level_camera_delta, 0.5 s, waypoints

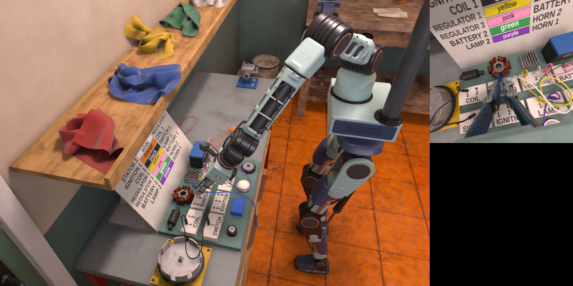R -79 834 715, -50 86 14, 25 -1 97, 8. Base. Camera 1721, -2 66 75, 100 3 0

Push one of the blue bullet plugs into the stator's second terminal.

R500511500500500500497
